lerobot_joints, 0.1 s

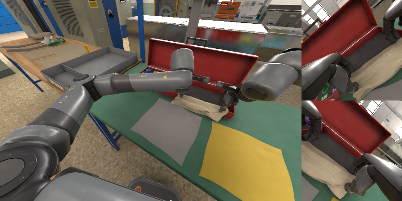R joints 90 93 -79 122 -107 72 -109, 505 -223 71, -1 1 -100, 96 -29 -1, 35, tips 17 21 124, 26 72 124, 6 72 125, -13 40 67. L joints 72 40 -60 114 51 -86 68, 558 -47 72, -1 -1 -100, -96 27 1, 34, tips 17 -21 123, 26 -72 125, 6 -72 125, -13 -40 67. Torso joints 461. Base. Head 14 46. Camera 128 20 418, 68 17 -72, 25 -97 0
{"right_j1.pos": 90.5, "right_j2.pos": 93.0, "right_j3.pos": -79.3, "right_j4.pos": 122.3, "right_j5.pos": -106.6, "right_j6.pos": 72.0, "right_j7.pos": -109.1, "right_grip.pos": 36, "right_thumb_x.pos": 16.9, "right_thumb_y.pos": 21.0, "right_thumb_z.pos": 123.8, "right_index_x.pos": 25.9, "right_index_y.pos": 72.4, "right_index_z.pos": 124.3, "right_middle_x.pos": 5.6, "right_middle_y.pos": 72.2, "right_middle_z.pos": 124.6, "right_ring_x.pos": -13.1, "right_ring_y.pos": 40.2, "right_ring_z.pos": 66.5, "left_j1.pos": 72.5, "left_j2.pos": 39.7, "left_j3.pos": -60.2, "left_j4.pos": 113.6, "left_j5.pos": 50.8, "left_j6.pos": -85.7, "left_j7.pos": 68.1, "left_grip.pos": 36, "left_thumb_x.pos": 17.0, "left_thumb_y.pos": -21.3, "left_thumb_z.pos": 123.4, "left_index_x.pos": 25.8, "left_index_y.pos": -72.3, "left_index_z.pos": 124.5, "left_middle_x.pos": 5.6, "left_middle_y.pos": -72.4, "left_middle_z.pos": 124.5, "left_ring_x.pos": -13.1, "left_ring_y.pos": -40.2, "left_ring_z.pos": 66.6, "t1.pos": 461.4, "forward.pos": 0.0, "left.pos": 0.0, "turn_left.pos": 0.0, "pan.pos": 14.3, "tilt.pos": 45.7}

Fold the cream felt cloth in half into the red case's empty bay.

{"right_j1.pos": 90.0, "right_j2.pos": 92.8, "right_j3.pos": -79.6, "right_j4.pos": 122.4, "right_j5.pos": -107.1, "right_j6.pos": 71.7, "right_j7.pos": -108.7, "right_grip.pos": 46, "right_thumb_x.pos": 16.9, "right_thumb_y.pos": 16.0, "right_thumb_z.pos": 123.8, "right_index_x.pos": 25.8, "right_index_y.pos": 77.3, "right_index_z.pos": 125.2, "right_middle_x.pos": 5.6, "right_middle_y.pos": 77.1, "right_middle_z.pos": 124.6, "right_ring_x.pos": -13.3, "right_ring_y.pos": 39.8, "right_ring_z.pos": 66.4, "left_j1.pos": 72.2, "left_j2.pos": 39.7, "left_j3.pos": -60.5, "left_j4.pos": 113.5, "left_j5.pos": 50.5, "left_j6.pos": -85.5, "left_j7.pos": 68.2, "left_grip.pos": 46, "left_thumb_x.pos": 17.0, "left_thumb_y.pos": -16.4, "left_thumb_z.pos": 123.4, "left_index_x.pos": 25.8, "left_index_y.pos": -77.2, "left_index_z.pos": 124.5, "left_middle_x.pos": 5.6, "left_middle_y.pos": -77.3, "left_middle_z.pos": 124.5, "left_ring_x.pos": -13.3, "left_ring_y.pos": -39.8, "left_ring_z.pos": 66.5, "t1.pos": 461.4, "forward.pos": -0.1, "left.pos": 0.0, "turn_left.pos": 0.0, "pan.pos": 14.3, "tilt.pos": 45.7}
